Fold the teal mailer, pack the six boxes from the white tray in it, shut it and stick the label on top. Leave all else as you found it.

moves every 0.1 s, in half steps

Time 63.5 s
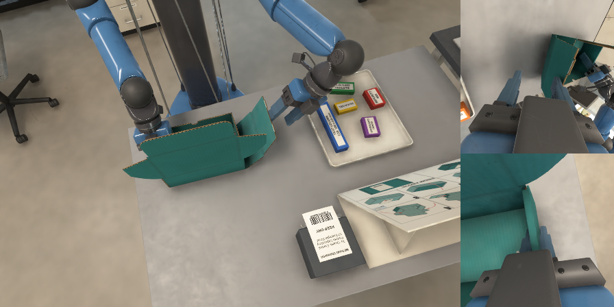C564 R432696333512586451402501478013e387627430 L510675356441579485423439481065e504625433

L411476478
L403492476
L411508478
L429520481500500500497
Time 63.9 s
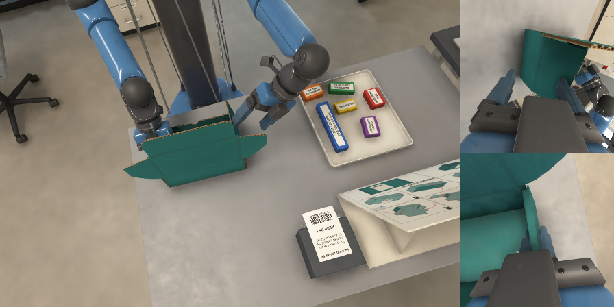C564 R432696333511586451402500478013e387627429 L491673351441579485423439482080e499626435

L447528485502500496500
L463530490502500495500
L481520494
hold
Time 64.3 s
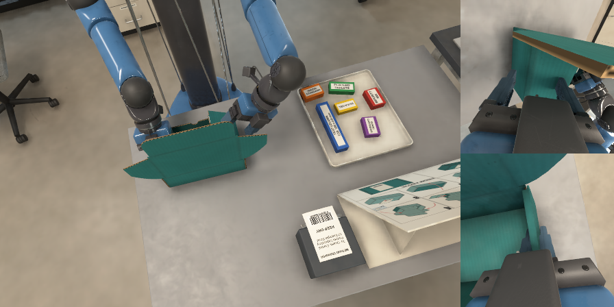C564 R432696333511586451402500478013e387627429 L482678349443581486421441481077e497626434

hold
hold
L498502499
hold
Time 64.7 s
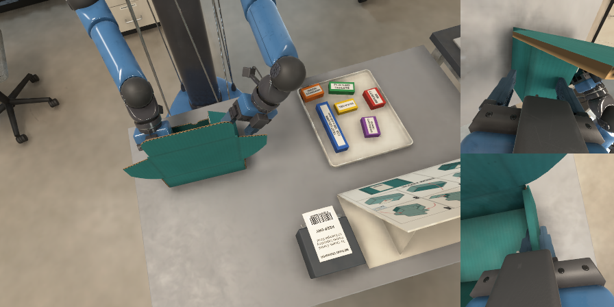C564 R432696333511586451402500478013e387627429 L482678349443581486422441481077e497626434

hold
hold
L492516494500502496493
L483528488502502490488
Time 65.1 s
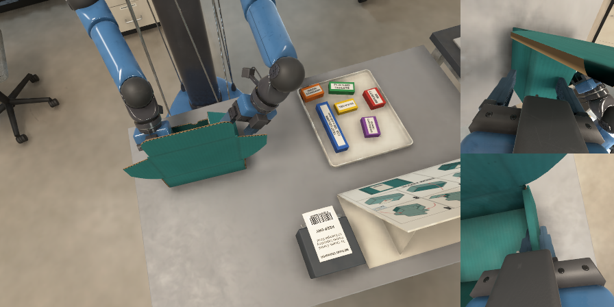C564 R432696333511586451402500478013e387627429 L481680348443581486421442481077e497626434

L488526488505502485500
L496518494505500480500
L499516497504500476500
L501516498504500476492
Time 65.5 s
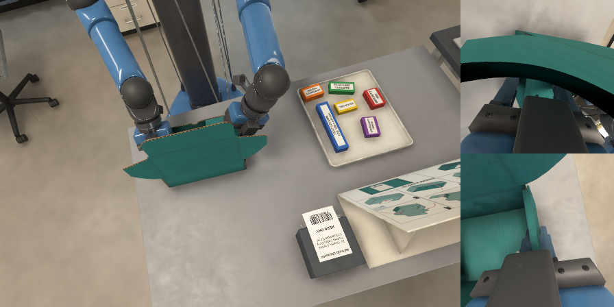C564 R432696333511586451402500478013e387627429 L480684347455589490413454480065e496625432

L503522499505500474500
L504528500505500474493
L503526499506500476500
L501524498505500480500
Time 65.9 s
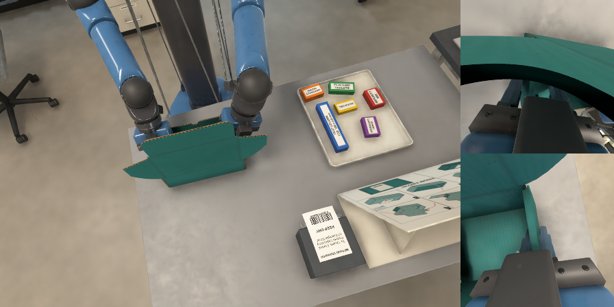C564 R432696333511586451402500478013e387627429 L480689347473596494406472479051e494625430

L502522501505500480500
L502518501505500480496
L503516499497498481500
L503516497489498484500
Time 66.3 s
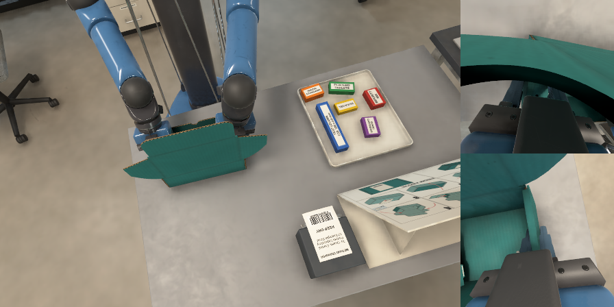C564 R432696333511586451402500478013e387627429 L481693347487599495403486478047e493625429

L502516495487498485500
L502516495487498485497
L502512495487498485500
L502510495486500487500
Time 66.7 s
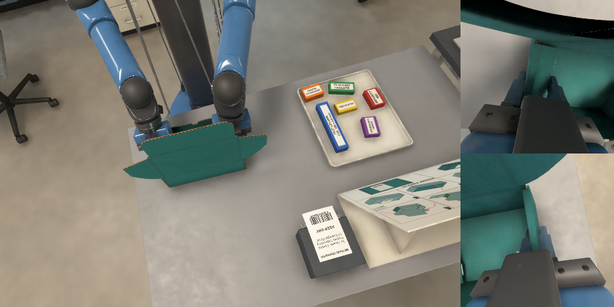C564 R432696333511586451402500478013e387627429 L481695346498599485403494478044e492626434

L502510495484500486500
L502510495482500487481
L507504494476500489500
R504506502 L506502492468500492490
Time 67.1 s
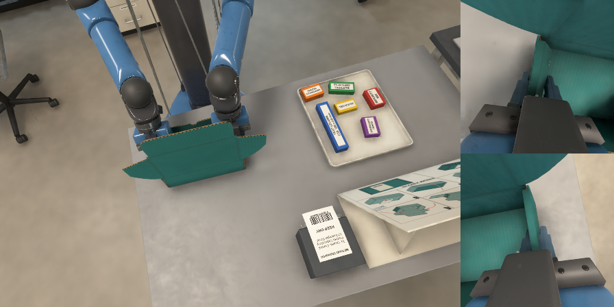C564 R432696333511586451402500478013e387627429 L483696346506596471402499478031e493626440

L510502492465498491490
L514500493467498490490
L513502495480498491490
L511504496494500495490
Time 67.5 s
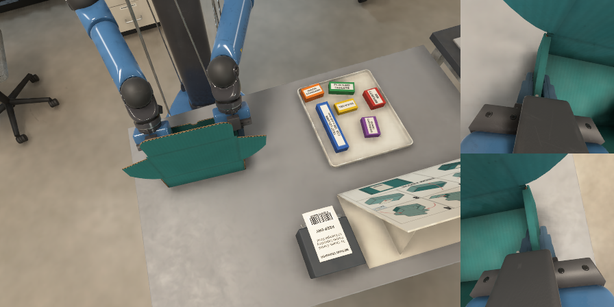C564 R432696333511587451402500478013e387627429 L485696345510587452402499478018e494627449

L508504497499500497491
hold
L503504497500498496493
L503504497499498497493
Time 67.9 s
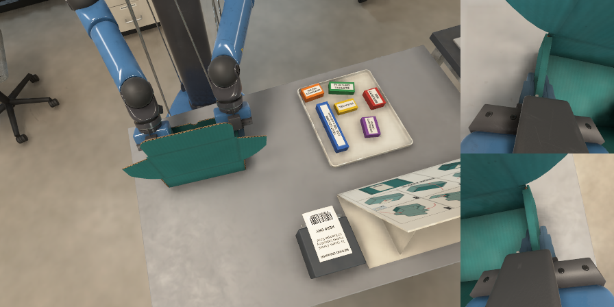C564 R432697333510587451402500479013e387627429 L485696345510587451402499478014e494627450

hold
L501504498501498498504
hold
L501508498
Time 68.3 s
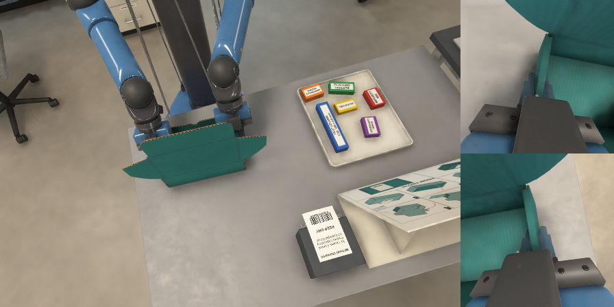C564 R432697333510587451402500479013e387627429 L485696345511587452402500478013e494627449

L501512498
L501520498
L503530499500498500500
L503538499
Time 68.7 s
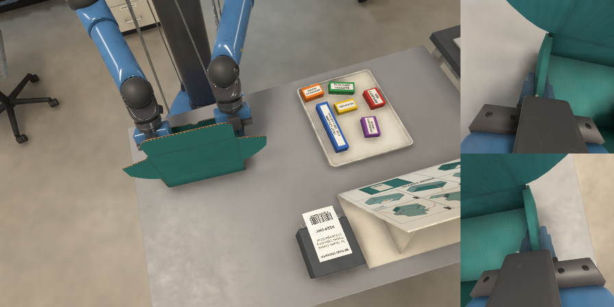C564 R432697333510587451402500479013e388627429 L485696345511587451402500478014e494627449

L503542499
L503542499
hold
hold
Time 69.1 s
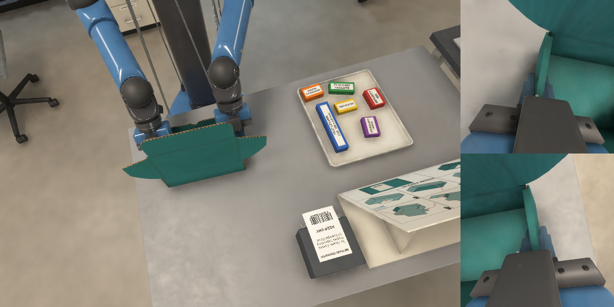C564 R432697333510587451402500479013e388627429 L485697345511586451402500478013e494627449

L503524499
R503506499500498500515 L503512499500498500515
L503510499
hold
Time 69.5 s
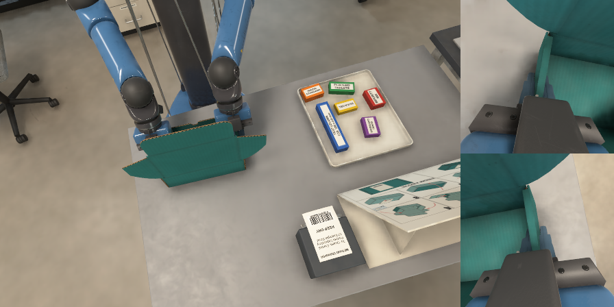C564 R432697333510587451402500479013e387627429 L485697345511587451402500478013e494627449

hold
hold
hold
R502502501 L500502500
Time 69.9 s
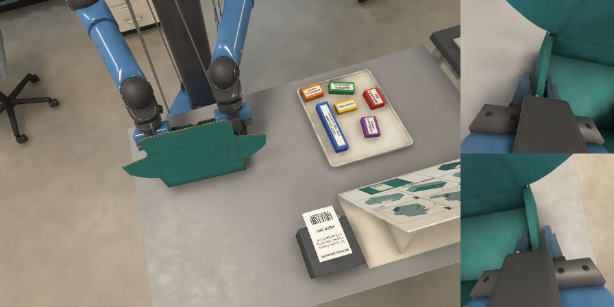C564 R432697333511587452402500478028e387627429 L485697345511587452402500478028e494627449

R500476511 L499468513
R495446522 L494430528
R491420529500500500500 L491408535
R483414532504500500500 L497410536500500500522
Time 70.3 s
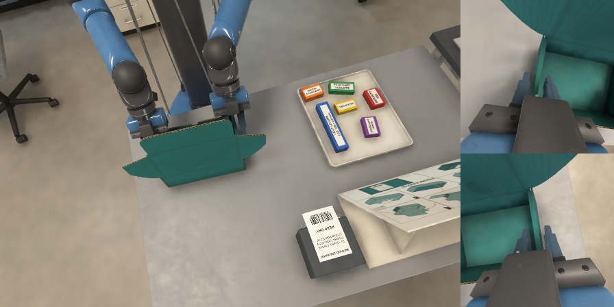C564 R430684338511587452402500478028e384627434 L484682351511587451402500478028e496627456

R456432520513500501500 L530442531508500501500
R427458502522502505500 L564476522516498503500
R410480490528502506500 L586496514520498505500
R404492485528500506500 L594502511520498505500
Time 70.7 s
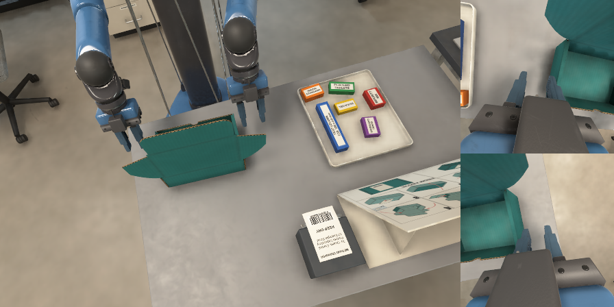C564 R414675339508594467402501478028e386626435 L499676356509592462403500477047e495626459

R401500486527500508500 L596508510520498505500
R404504490525502507500 L597512508520498505500
R419506494522502505500 L597512508520498505500
R438504496518500504500 L595512508521498503500
